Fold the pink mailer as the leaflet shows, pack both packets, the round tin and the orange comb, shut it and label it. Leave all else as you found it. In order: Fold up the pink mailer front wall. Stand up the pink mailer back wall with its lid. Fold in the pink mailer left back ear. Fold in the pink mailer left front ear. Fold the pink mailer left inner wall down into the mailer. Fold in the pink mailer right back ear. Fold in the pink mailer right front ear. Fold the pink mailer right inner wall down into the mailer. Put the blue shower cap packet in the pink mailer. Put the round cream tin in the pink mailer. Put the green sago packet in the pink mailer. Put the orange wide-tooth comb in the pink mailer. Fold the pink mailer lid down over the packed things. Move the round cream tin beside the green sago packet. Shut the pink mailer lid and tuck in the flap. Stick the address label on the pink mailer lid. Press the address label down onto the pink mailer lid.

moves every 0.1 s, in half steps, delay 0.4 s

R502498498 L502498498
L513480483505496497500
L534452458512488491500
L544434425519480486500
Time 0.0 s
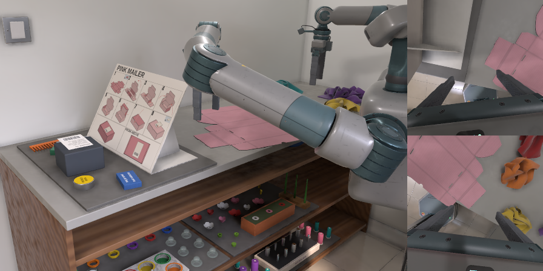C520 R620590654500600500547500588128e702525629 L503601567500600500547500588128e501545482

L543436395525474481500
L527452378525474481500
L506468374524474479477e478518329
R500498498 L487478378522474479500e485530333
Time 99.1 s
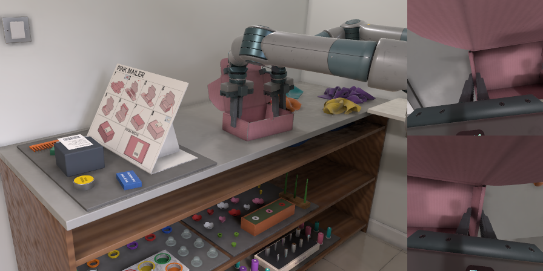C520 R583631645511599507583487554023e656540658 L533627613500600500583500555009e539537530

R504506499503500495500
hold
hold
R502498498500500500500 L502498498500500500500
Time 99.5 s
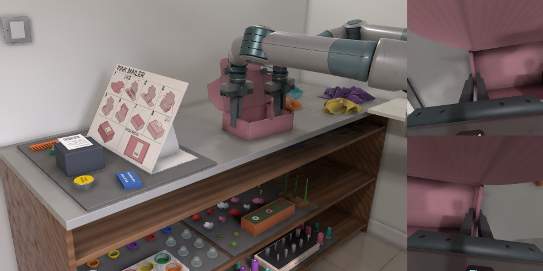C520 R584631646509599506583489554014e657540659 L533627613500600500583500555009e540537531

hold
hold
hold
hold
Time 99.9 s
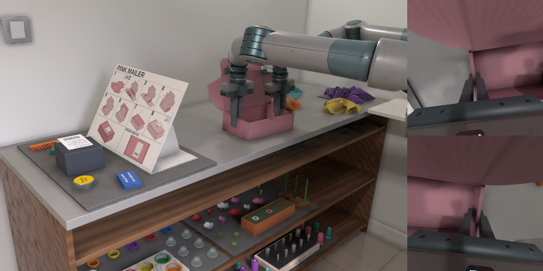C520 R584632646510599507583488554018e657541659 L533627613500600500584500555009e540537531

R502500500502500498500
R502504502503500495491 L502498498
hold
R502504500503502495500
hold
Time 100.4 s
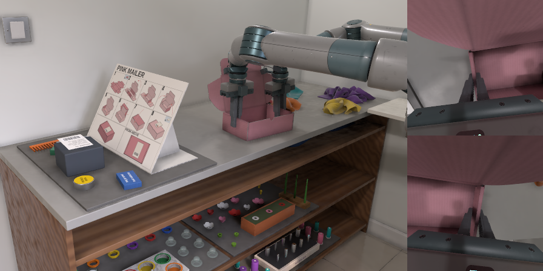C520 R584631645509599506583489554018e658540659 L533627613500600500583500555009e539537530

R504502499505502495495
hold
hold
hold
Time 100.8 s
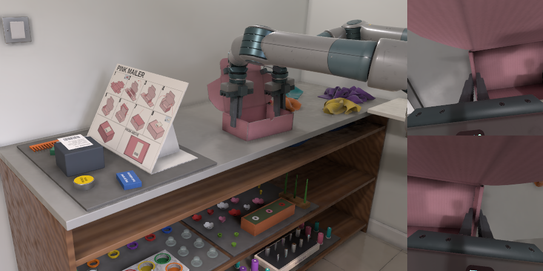C520 R583631646509599506583489554014e657540659 L533627613500600500583501555009e539537530

R502514502
R502528502
R502540502
R504550501
R504552501505502493500
R504546501
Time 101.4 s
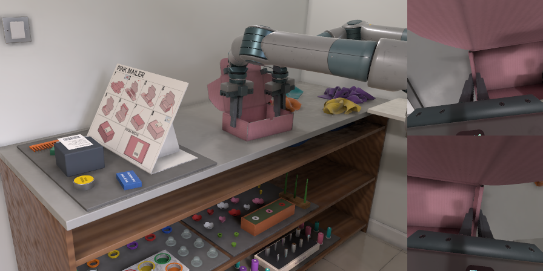C520 R583631646509599506583489554014e658540659 L533627613500600500583501555009e539537531

R506528501
R506510501
R506504501
R506504499504502491514
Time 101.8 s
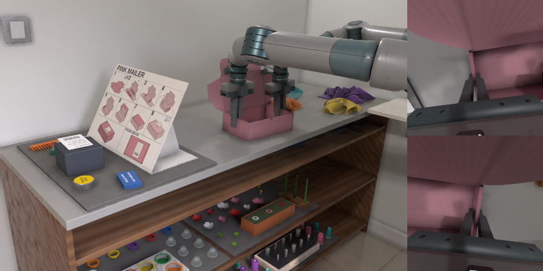C520 R583633646507600506583490555014e658542659 L533627612499600499583501556009e540538531

hold
R505502497504500491500
R504496497
R504490497502500498500
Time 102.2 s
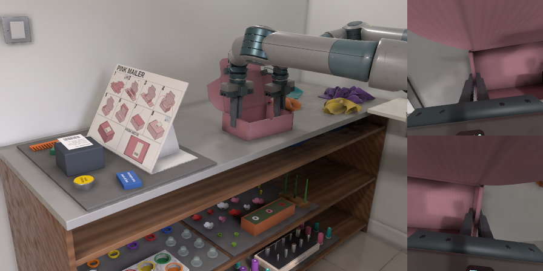C520 R583633646508600506583490555014e658542659 L533627613500600499583501555009e540538531

R502458498497500505500
R497420496492500512500
R495388495490500519500
R494380493488500519500
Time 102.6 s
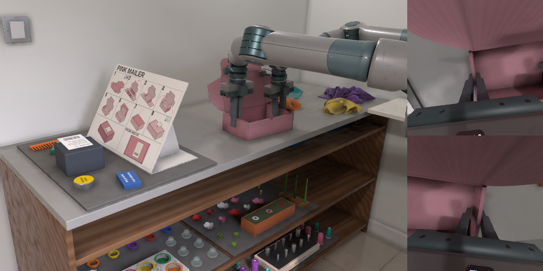C520 R584634646511599508583486554028e656542658 L533627613500600500583500555009e539537530

R497410495491500514500
R499448496
hold
hold
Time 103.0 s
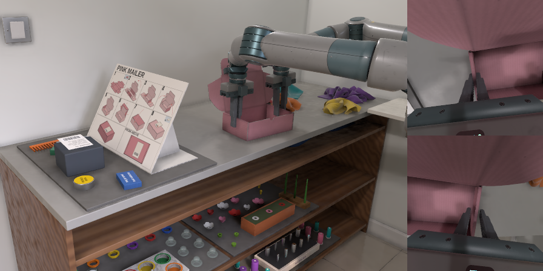C520 R583622645505600504584494554028e660537660 L533627613500600500583500555009e539537530

hold
R502498498500500500472
hold
hold
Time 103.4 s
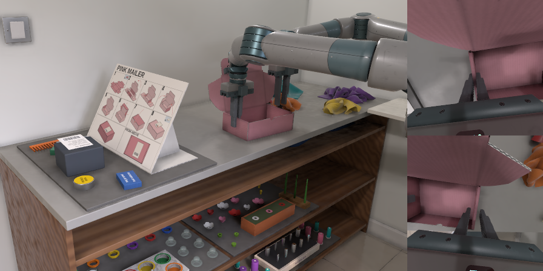C520 R583613645500600501584500555028e665533662 L533627613500600500583500555009e540537530

hold
R502502498
R502516498e493504497
R502532498
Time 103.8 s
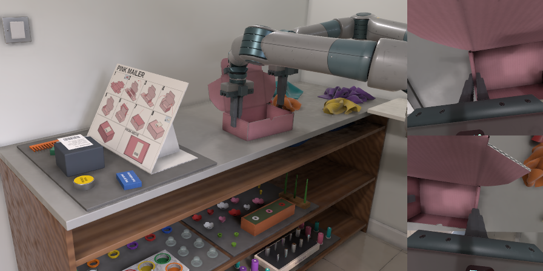C520 R583613645500600500584500555000e665533662 L533627613500600500583500555009e539537530

R499544496
R499548496
R500534498
R502534498
hold
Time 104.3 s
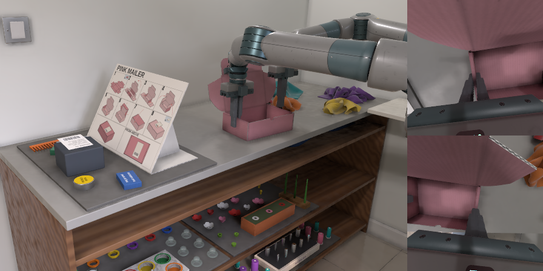C520 R583616645500600500584500555000e665533662 L533627613500600500583500555009e539537530

hold
hold
hold
R502508500 L500498500500502500524
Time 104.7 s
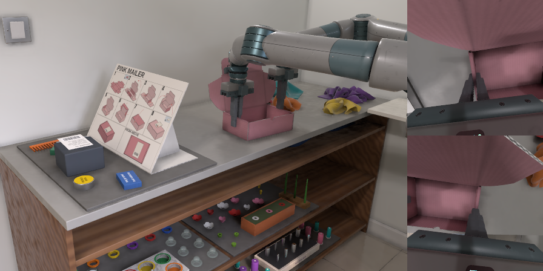C520 R583618645500600501584500555000e665535662 L533627613500600500583501556009e540537531

R502484500 L500492500
R502458500 L500464500
R504432501 L502430498
R519406510 L503400495
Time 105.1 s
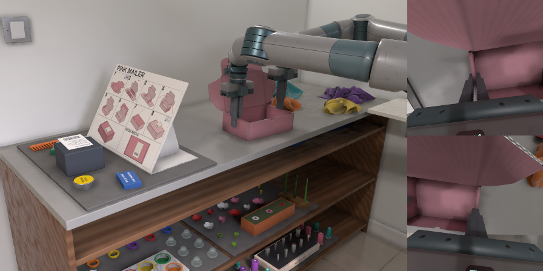C520 R582618645500600501584500555000e664535661 L533627613500600500583500556010e540538531

R538400527 L503392487
R561418555 L505402454
R580448577e578480522 L505420417
R593476593e593494525 L504440381500498500500
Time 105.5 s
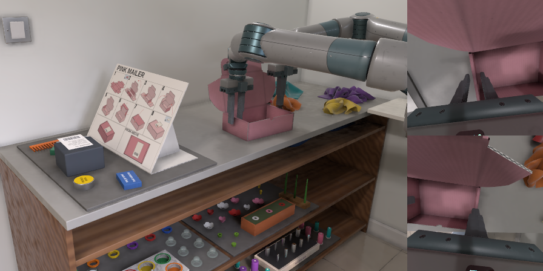C520 R582612646500600500584500555000e665533662 L533621613500600500584500555033e539535530

R598492596e595500523 L505456360
R600500596 L505466350500496500500
R602504595 L507472347500496498509e461468363
R602508597 L507476347500496498500e469472361
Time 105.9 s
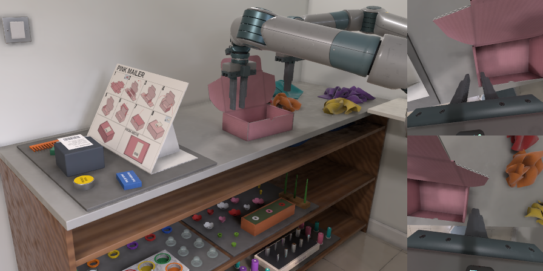C520 R592600655500600500584500555000e675527664 L533606606499600500584501555033e537525524

R602512597 L507480347498496498519
R602514597 L506482345498496498500
R602516597 L506484345498496498510
R602516595 L504484344498496498500
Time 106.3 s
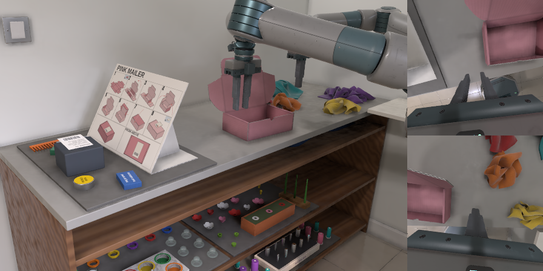C520 R608600670500600500584500555000e691527668 L534600583499600501583501556042e529518501

R602518595 L504486344498496498510e502500352
R602518595 L504486346500496498500e510504353
R597518590 L504488346498494498505
R571514565 L506488345
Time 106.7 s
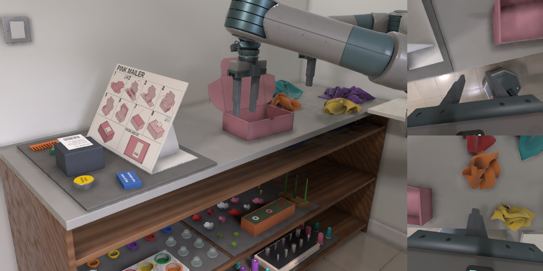C520 R624603686500600500584500555000e706530669 L535597559499600501581501558062e525514478

L508490345498496498500
L510490345498496498500
R502498502 L511488347500496498500
L513486346500494498500e561548352
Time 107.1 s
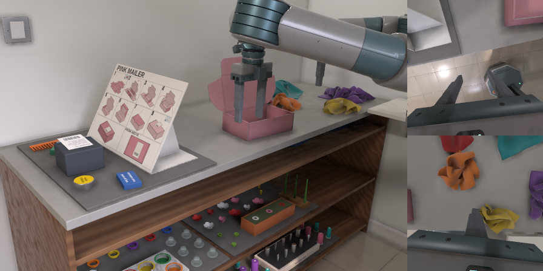C520 R640606702500600500584500555000e718533668 L535595535499600501580500560077e526515453

L512486354
L510490394
L508496439
hold
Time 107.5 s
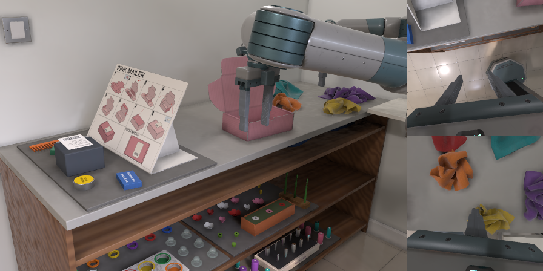C520 R643607704500600500584500555000e721534668 L536593511499600501579500562077e532520428

L501500494
L500500498498500500500
hold
L501498496
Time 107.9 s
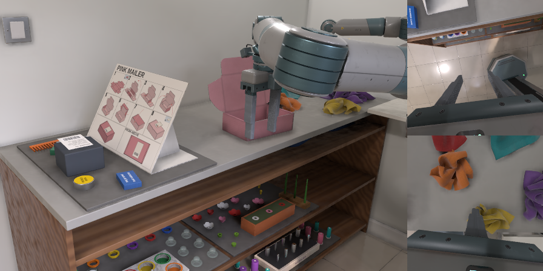C520 R643606704500600501584500555000e720534668 L538592495500600501578499563077e541528409

hold
R504496499 L502498498
R506498501
hold
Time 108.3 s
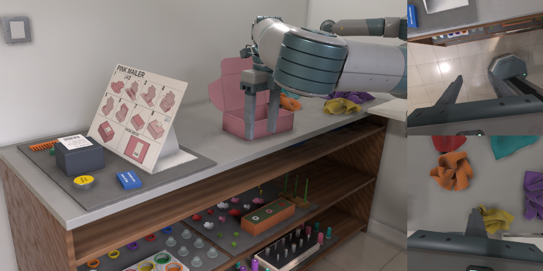C520 R643607705500600500584500555000e720534668 L537592495500600500578500563077e541528409

R504498499
hold
hold
B501501499
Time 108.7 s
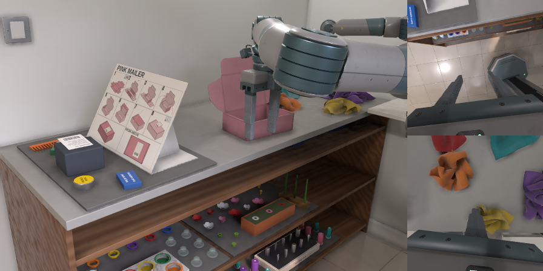C520 R643606705500600500584500555000e721534668 L537592494500600500578500563077e541528409

B505508495
B511519489
B518531482
B524541476
B529549471
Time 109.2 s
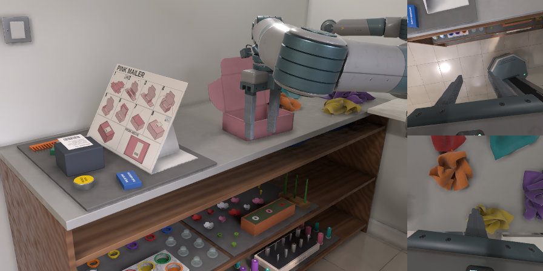C520 R644606705500600500584500555000e721534668 L537592495500600500578500563077e541528409

B532554468
B534555467
B533553468
B530549470
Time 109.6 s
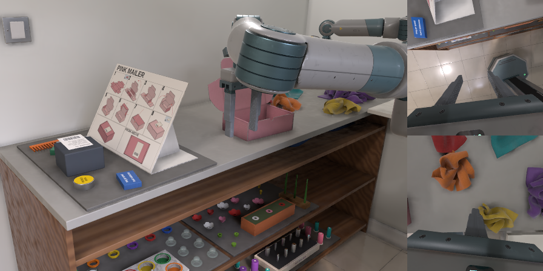C520 R640606701500600500587500550000e716534662 L522592498500600500581500558077e524528412

B526543474
B521535479
B514524486
B507512493
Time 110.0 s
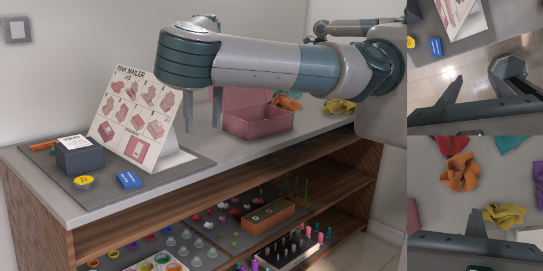C520 R633606696500600501591499541000e705534649 L496592504500600500586500550077e490528419

hold
hold
hold
hold
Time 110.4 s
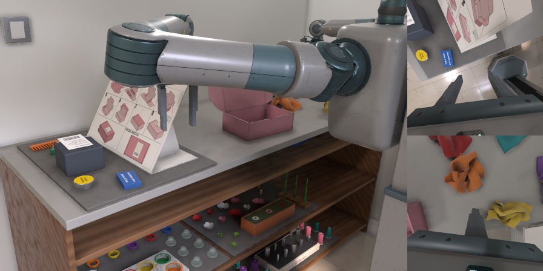C520 R628606693501600501593499536000e698534641 L481592509500600500589500546077e469528425

hold
hold
hold
hold
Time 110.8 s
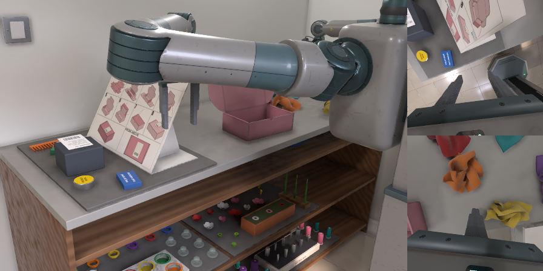C520 R630606693500600500593500536000e698534641 L482591509500600500589500546077e468528425

hold
hold
hold
L470470502
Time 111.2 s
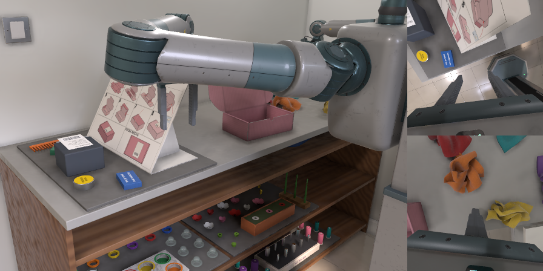C520 R629606693500600500593500536000e697534641 L482592509500600500589500546077e468528425

L437450509
L401458517500502500500
L386494520
L381538509
L386570493
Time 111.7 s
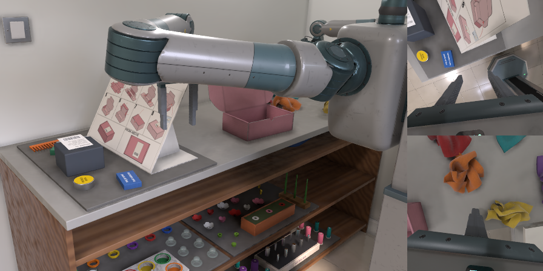C520 R629606693500600500593500536000e697534641 L481591509500600500589500546077e468528425

L397594475500502502500e500526492
L411606464
L430620459
L447622464
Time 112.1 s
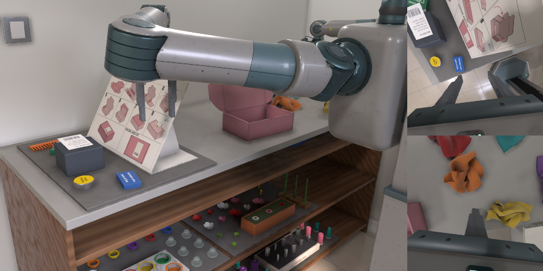C520 R629606693500600500593500536000e697534641 L464588513501600500589499545077e467527427

L468592476
L485552487
hold
hold
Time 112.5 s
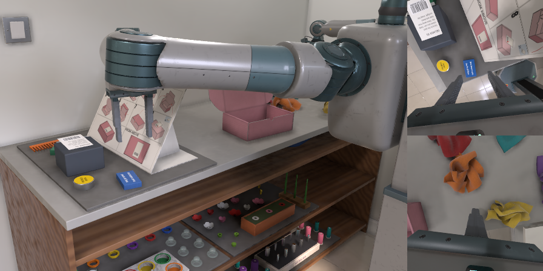C520 R629606693500600501593500536000e697535641 L449604509501600500590499544077e467532425

hold
hold
hold
hold
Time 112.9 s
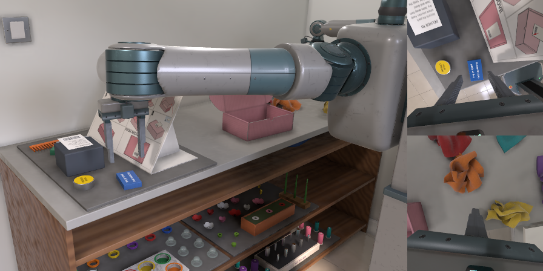C520 R629606693500600500593500536000e697535641 L445615506500600500590500544077e467536424

L502498502
hold
hold
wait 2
L502520500
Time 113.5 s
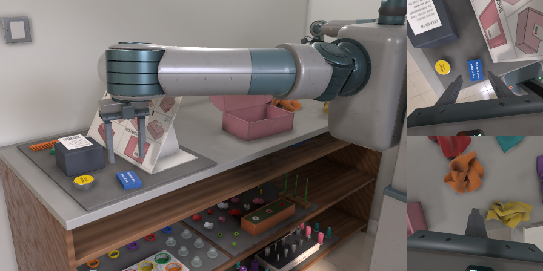C520 R629606693500600500593500536000e697535641 L445616506500600500590500544077e467536424

L504544501500502500500
L504564501
L502570500
L502570500
L502566498
